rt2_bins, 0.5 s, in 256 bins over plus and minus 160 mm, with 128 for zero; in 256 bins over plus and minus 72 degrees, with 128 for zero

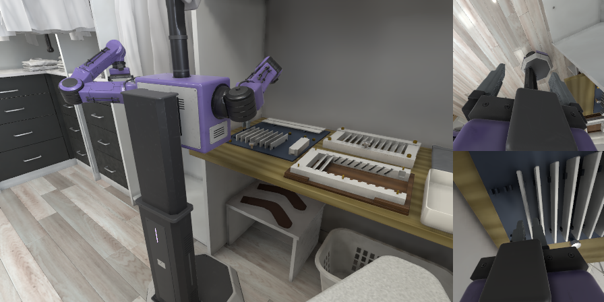R 558 22 77, 0 0 -100, -9 -100 0, 19. L 147 536 290, 0 0 -100, 77 -64 0, 94. Base. Camera -644 -688 528, 75 53 -40, 57 -82 -2

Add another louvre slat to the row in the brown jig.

0 129 129 108 128 128 128 204 128 128 128 128 128 128 0 128 128 128
